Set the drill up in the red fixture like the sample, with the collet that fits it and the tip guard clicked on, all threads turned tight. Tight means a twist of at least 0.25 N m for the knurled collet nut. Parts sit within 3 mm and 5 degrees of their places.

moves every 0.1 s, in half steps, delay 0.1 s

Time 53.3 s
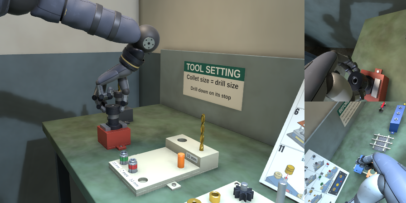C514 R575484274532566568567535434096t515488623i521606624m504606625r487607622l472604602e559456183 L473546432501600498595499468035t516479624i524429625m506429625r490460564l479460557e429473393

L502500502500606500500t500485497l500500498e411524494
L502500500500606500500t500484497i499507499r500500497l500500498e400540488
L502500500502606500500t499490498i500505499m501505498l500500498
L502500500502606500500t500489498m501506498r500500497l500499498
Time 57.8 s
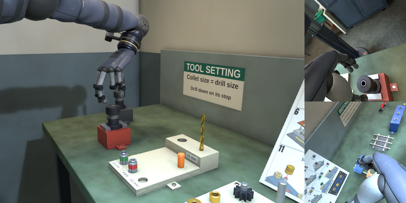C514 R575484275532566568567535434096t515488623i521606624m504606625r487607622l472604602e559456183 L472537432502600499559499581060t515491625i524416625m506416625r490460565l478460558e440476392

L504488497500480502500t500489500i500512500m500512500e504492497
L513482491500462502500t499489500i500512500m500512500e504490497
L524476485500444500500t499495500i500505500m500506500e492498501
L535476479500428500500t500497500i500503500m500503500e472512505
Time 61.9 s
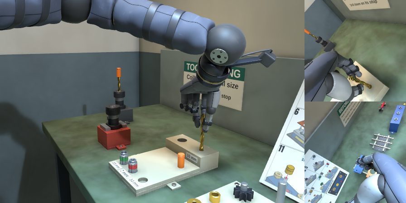C514 R575484275532566568567535434096t515488623i521606624m504606625r487607622l472604602e559456183 L532546397499600506516506402012t515467624i524441625m506441625r490460566l479461560e461477387

Lt500496500i500505500m500505500
Lt500495500i500505500m500505500
Lt500499500i500501500m500501500
Lt500495498i499502499m500502498r500500499l500500499
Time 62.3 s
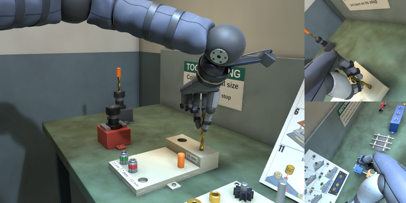C514 R575484275532566568567535434096t515488623i521606624m504606625r487607622l472604602e559456183 L532546397499600506516506402003t516464625i524447626m506446626r490460566l479461560e461477387

Lt500491496i499503498m500503497r500500497l501500497
Lt500491497
Li499504498m499505498r500500497l501499497
Lt500495499i499503499m499504499r500500497l501500497
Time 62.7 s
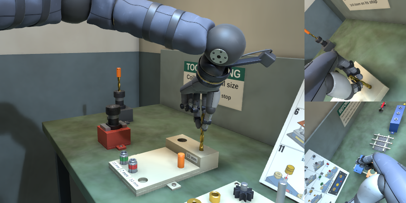C514 R575484275532566568567535434096t515488623i521606624m504606625r487607622l472604602e559456183 L532546397499600506516506402001t515462624i524447625m507445625r490460564l479461558e461477387

hold
Lr500500497l500500498
L498498500r500499498
hold
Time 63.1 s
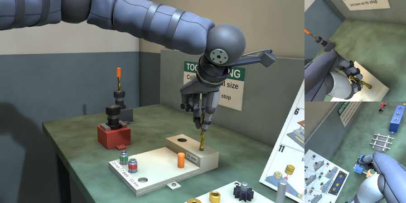C514 R575484275532566568567535434096t515488623i521606624m504606625r487607622l472604602e559456183 L532546397499600506516506402001t515463624i524447625m506447625r490460560l479461554e461477387

Ll500499499
hold
hold
L500486500
L500470500
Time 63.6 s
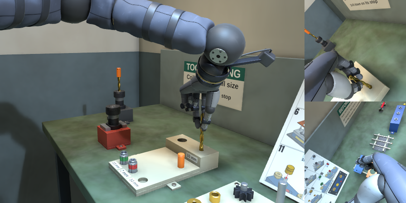C514 R575484275532566568567535434096t515488623i521606624m504606625r487607622l472604602e559456183 L531546397499600506516506402001t515463624i524447625m506447625r490459559l479460553e460477387

L500456500e497474496
L500450500500498502500
L494448503500496502500t501494498r499499499
L485450509500492500500t501493498i499504499
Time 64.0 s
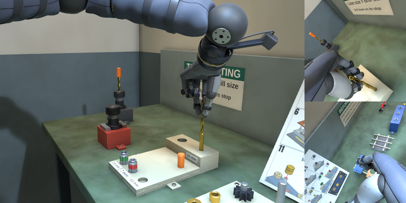C514 R575484275532566568567535434096t515488623i521606624m504606625r487607622l472604602e559456183 L531536397498600507517507402001t515463624i524447625m506447625r490459559l479460553e460473386

L467452520500484500500t501492498l500499499
L449452530500480500500m500504498r500499498l500499498
L432454539500476500500i499505498e447480512
L423456545500474500500r500499498e441484513
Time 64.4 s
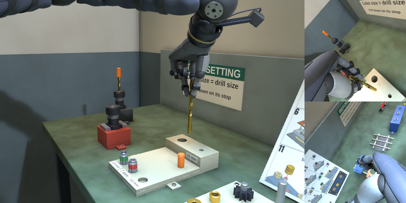C514 R575484275532566568567535434096t515488623i521606624m504606625r487607622l472604602e559456183 L521524404498600506532507405000t515462624i524447626m506447625r490458557l478458552e451468388

L421458547500474500500e440474507
L419462548500474500500e440472503
L419466548500472500500e440482503
L418470548500472502500
